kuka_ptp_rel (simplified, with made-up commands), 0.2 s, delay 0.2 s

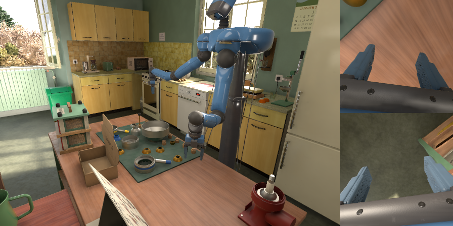R joints 51 50 50 0 -100 -51, 469 -698 959, 0 0 -100, 0 100 0, 94. L joints 47 2 110 0 -112 23, 324 481 876, 0 1 -100, -94 33 0, 74. Torso joints 709. Base. Camera 596 1376 1453, -14 -93 -34, -99 15 2

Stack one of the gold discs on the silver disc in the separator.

L: PTP_REL {A1 -7.13, A2 -1.26, A3 -1.20, A4 0.15, A5 2.44, A6 6.05}
